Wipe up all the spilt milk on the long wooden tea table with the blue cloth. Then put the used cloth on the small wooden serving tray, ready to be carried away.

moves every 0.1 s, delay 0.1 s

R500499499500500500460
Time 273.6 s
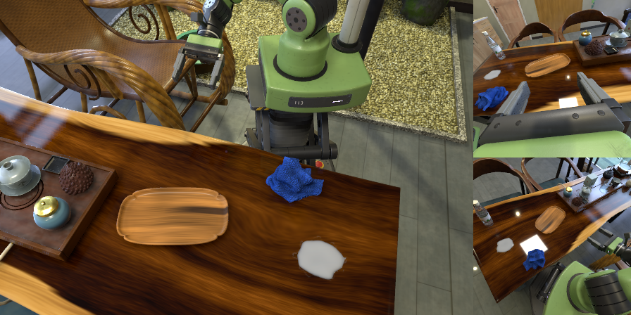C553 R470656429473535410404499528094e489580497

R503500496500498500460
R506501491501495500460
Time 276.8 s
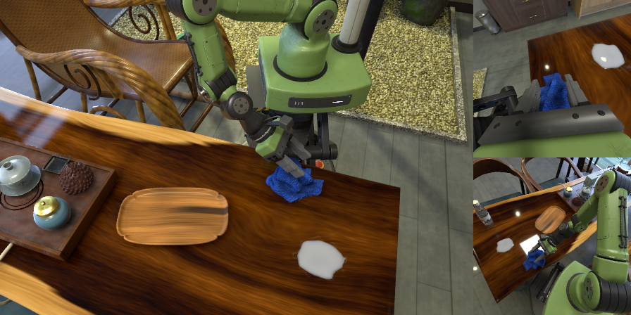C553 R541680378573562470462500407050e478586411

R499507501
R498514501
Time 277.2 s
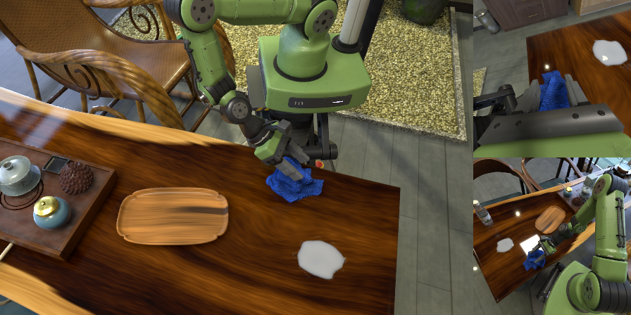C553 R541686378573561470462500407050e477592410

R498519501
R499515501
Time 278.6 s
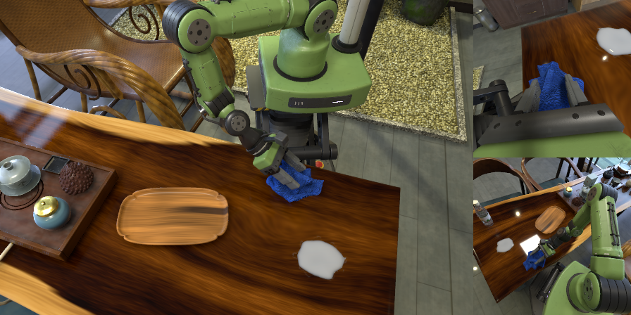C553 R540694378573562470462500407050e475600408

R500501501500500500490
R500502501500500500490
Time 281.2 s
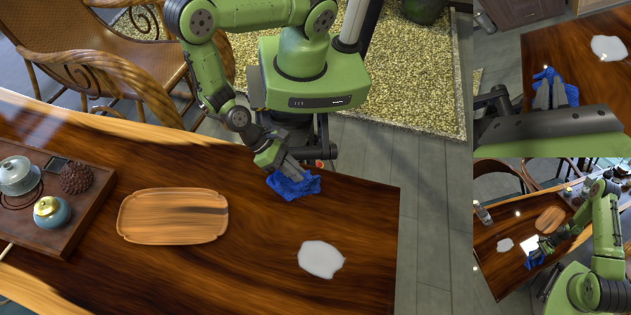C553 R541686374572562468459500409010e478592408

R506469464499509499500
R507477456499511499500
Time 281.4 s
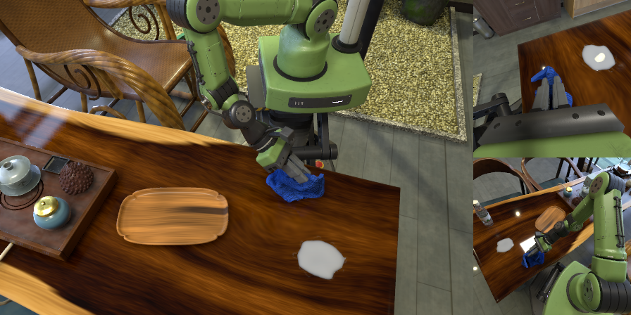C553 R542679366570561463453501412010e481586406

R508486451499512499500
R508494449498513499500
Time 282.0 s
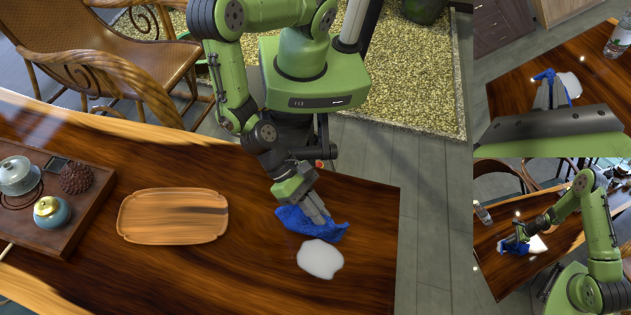C553 R547675332559558445431501427010e492588393

R506509455498513500500
R505517461499511500500
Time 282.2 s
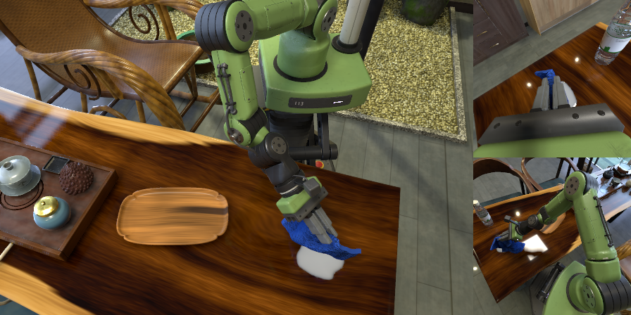C553 R549677322555557439425501434010e495592388

R504524468499509500500
R502528478499507500500
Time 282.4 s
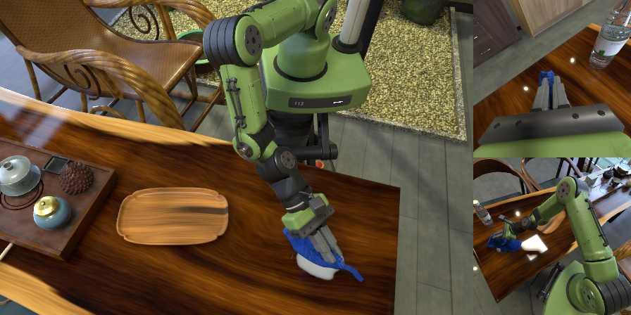C553 R550683315551557435421501438010e498598384

R501529486499505500500
R500524492
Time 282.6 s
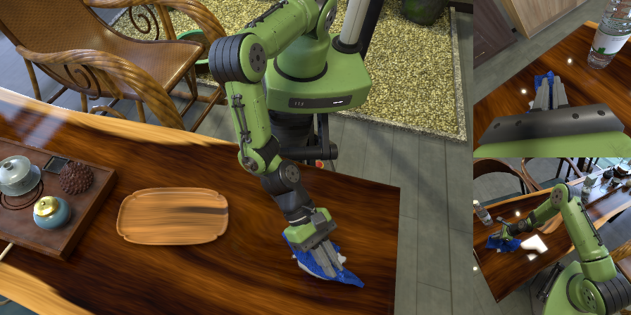C553 R551689311549556434419501441010e500604382

R499517496500502501500
R499508500
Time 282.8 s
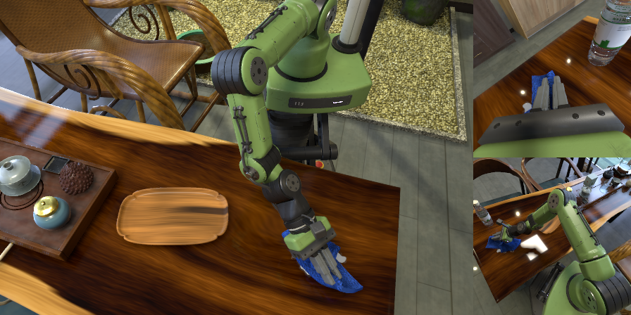C553 R551693310548557433419500442010e500608381

hold
hold
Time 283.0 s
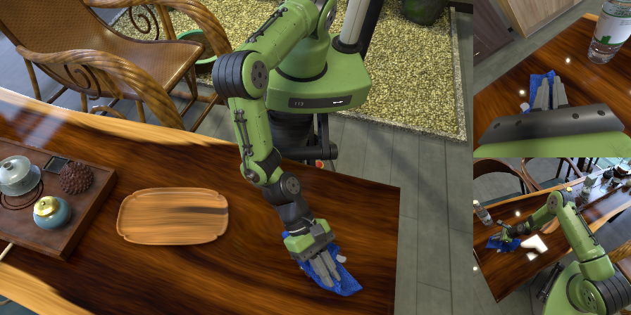C553 R551694310548557433419500442010e500609381

hold
R501500501
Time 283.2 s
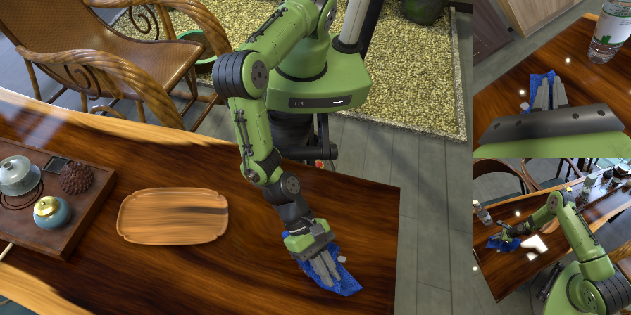C553 R551694310548557433419500442010e500609381

R506502506500499500500
R512505513500498500500
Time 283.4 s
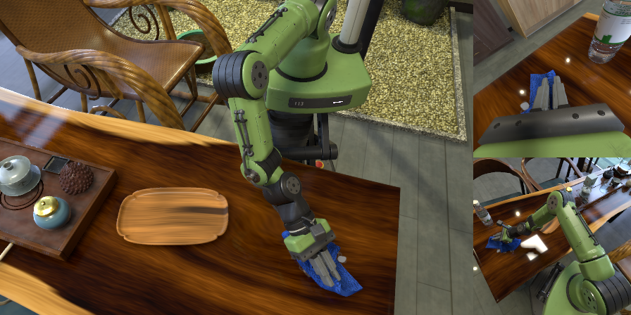C553 R552694311548557433419500441010e501609380

R517505517500497500500
R519503519499496500500
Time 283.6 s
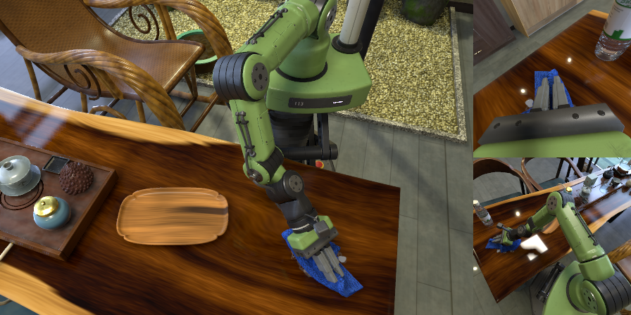C553 R555696314550557435421500439010e501610380

R519502520500496500500
R519502520500496500500
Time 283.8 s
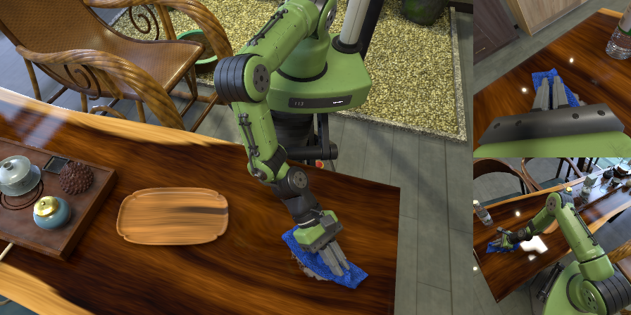C553 R560696319552557436423500437010e502610380

R517502521500496500500
R513502523500497499500
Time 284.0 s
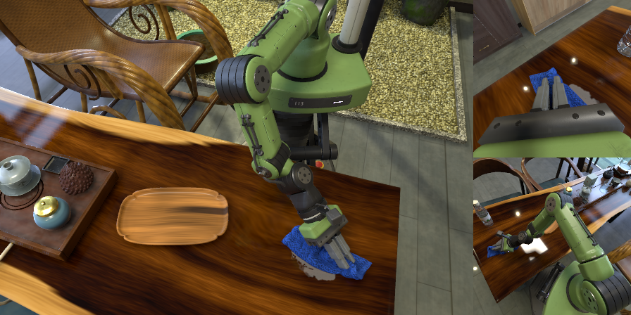C553 R563697323554556438425499434010e502611380

R502501522
R491501518501501500500
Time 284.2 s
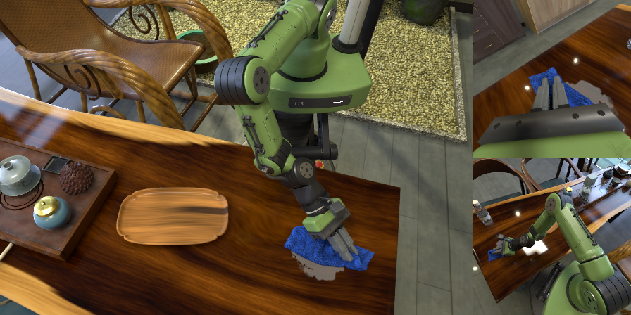C553 R564697328555556438425500434010e500612381

R484502506501503500500
R479502493500504500500
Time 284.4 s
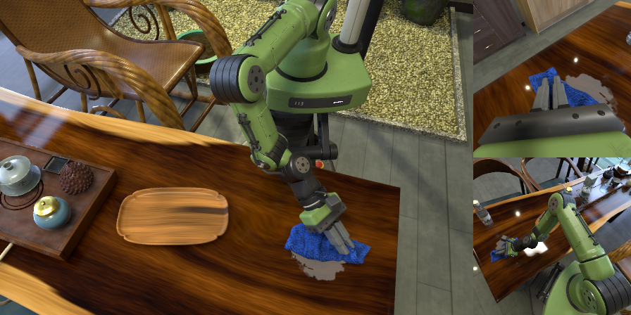C553 R562697329554556437424501435010e498612382

R477501485500505501500
R477501482500506501500
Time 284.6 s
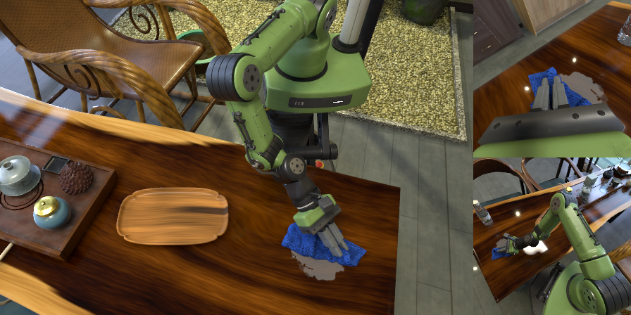C553 R557697326552556436422501437010e497611383

R477502480500506501500
R477502480500506501500
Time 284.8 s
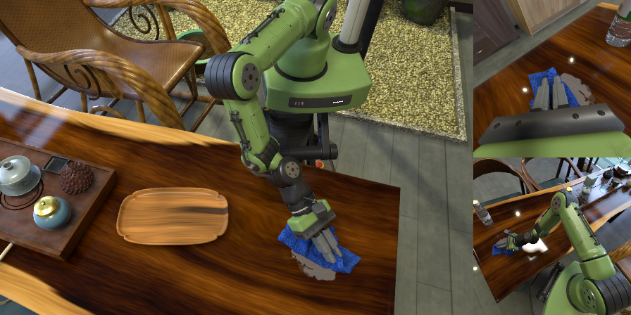C553 R553697322550556434420501440010e496611383

R477501480500506501500
R477501482500506501500
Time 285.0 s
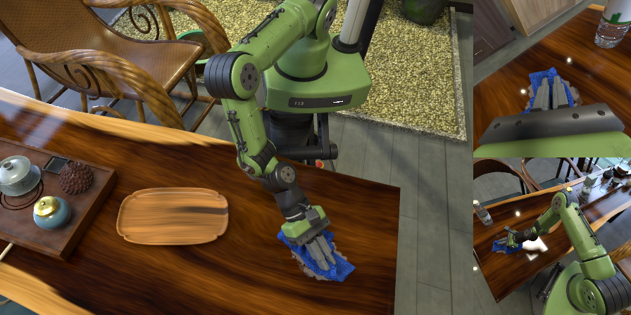C553 R549697318547556432418500443010e496612383

R476502489500506501500
R477502498500506501500
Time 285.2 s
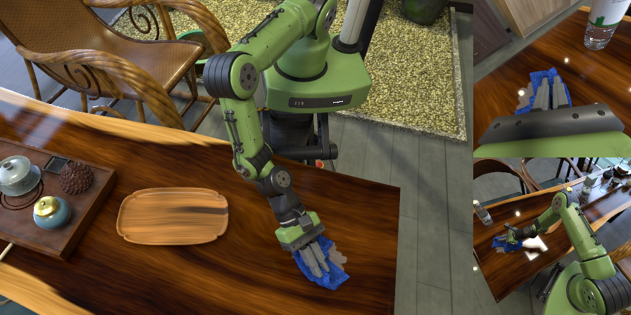C553 R544697315545556430416500446010e495612384

R483501509
R493502519
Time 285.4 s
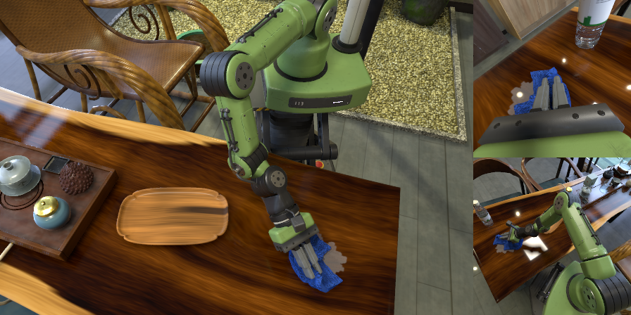C553 R541697317543556429414500448010e493612386

R505502522501499500500
R514502522501497500500
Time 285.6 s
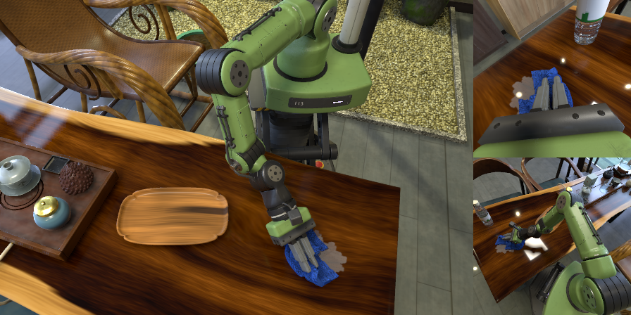C553 R541697321543556429415500448010e492611387

R519502521501496501500
R520502521501495500500
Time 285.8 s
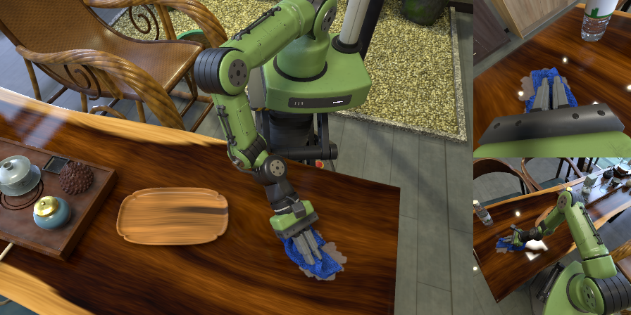C553 R545697325545556430416500445010e492611387

R520502521501495500500
R520502521501496500500
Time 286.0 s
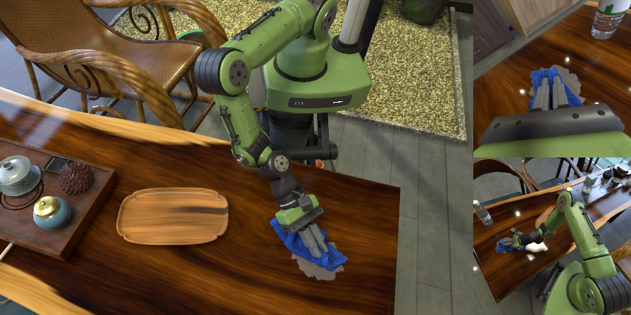C553 R549697329548556432418500442010e492612387

R518502521501496500500
R512502520
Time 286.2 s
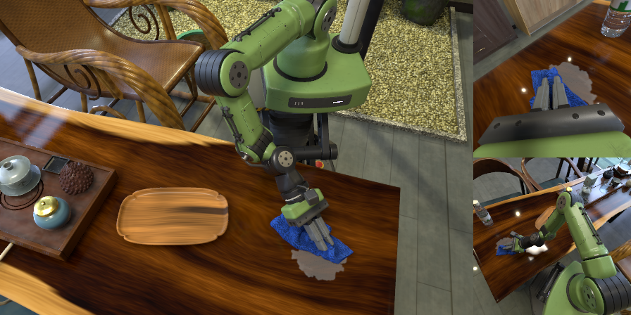C553 R553697334550556434420500440010e492612387

R498502516501500500500
R485502510501503500500
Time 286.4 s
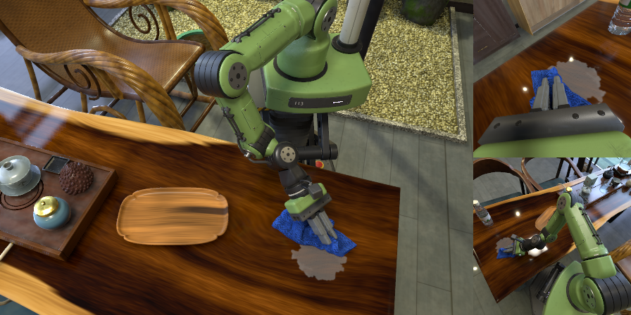C553 R554697337550556434420500440010e490613388

R477503501500505501500
R474502492500506501500
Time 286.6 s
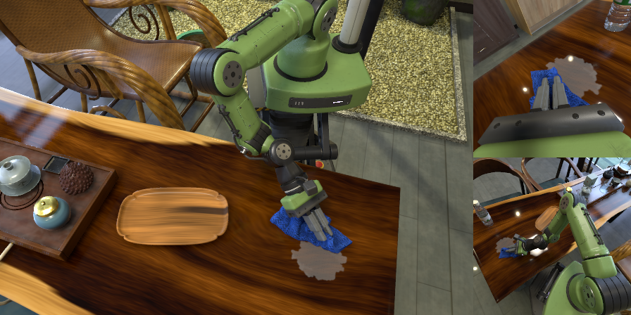C553 R550697337548556432418501442010e488613390

R474502486501506501500
R476502482501506501500
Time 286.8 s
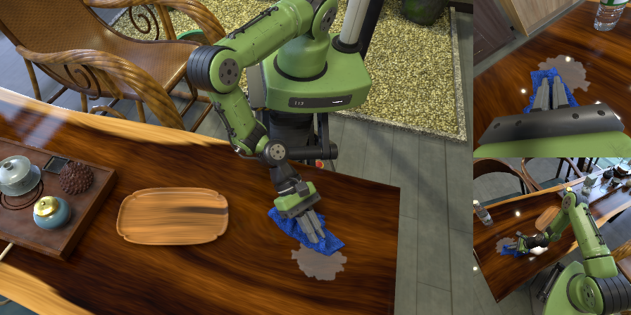C553 R545697335546556431416501445010e487612391

R477502480500506501500
R477502480500506502500
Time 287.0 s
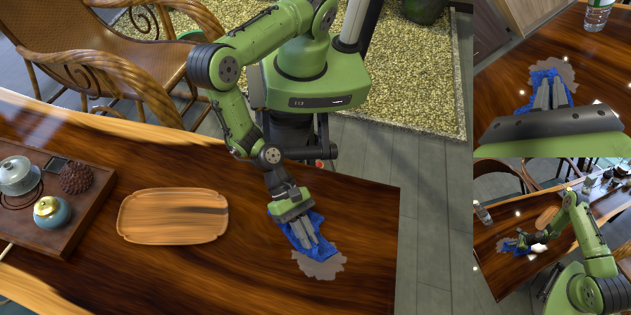C553 R540697330543556429414501448010e487612391

R477502480500506502500
R476501480500506501500
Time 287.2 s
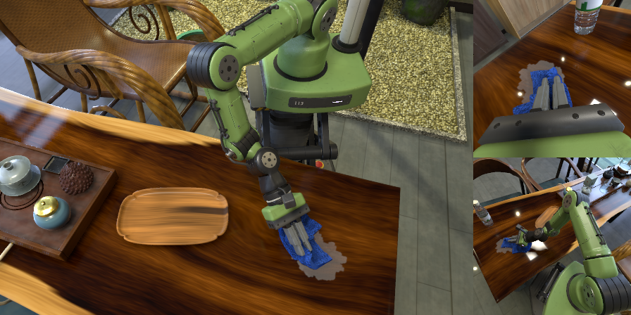C553 R536697326541556428413501451010e488611390

R474497481500506501500
R473492482500506501500
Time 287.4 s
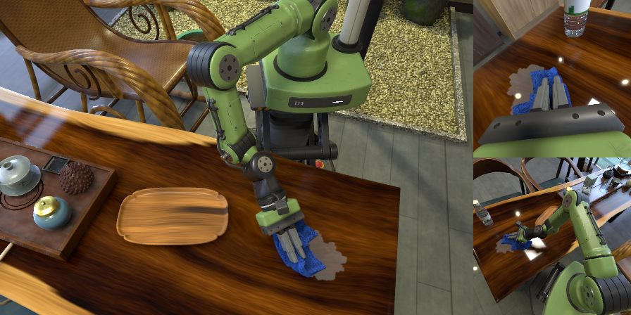C553 R531697322538556426411501455010e487610391

R473483487500506501500
R475474494500506500500
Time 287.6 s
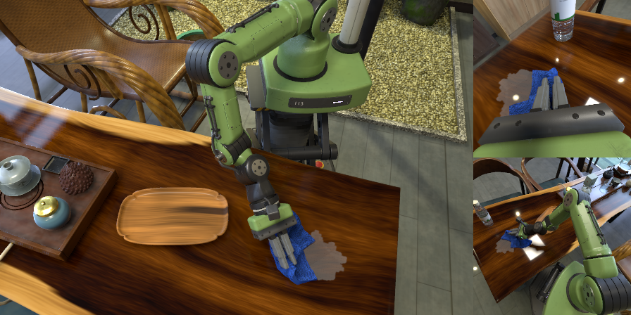C553 R525694319535556425409500458010e487607392

R477469497500506500500
R480470498500505500500
